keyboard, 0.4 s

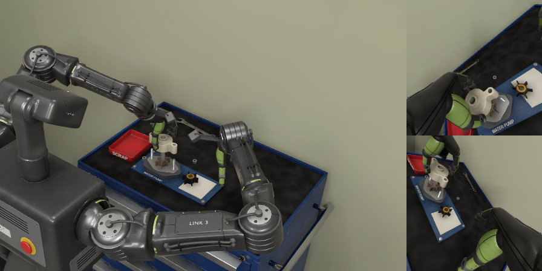R 113 1011 1219, -1 100 -1, 5 2 100, 96, tips 16 -12 123, 24 104 125, 7 105 125, -10 40 66, -21 39 59. L -66 1029 1365, 0 100 0, -56 0 -83, 54, tips 15 -13 125, 24 -82 126, 6 -82 125, -10 -42 56, -22 -41 51. Base. Camera 2111, 3 59 81, 100 -6 0

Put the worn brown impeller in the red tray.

R> a44 f7 w39 q4 x36 thumb 0 15 1 index 0 -15 0 middle 0 -16 0 L> a14 r15 w59 e12 x15
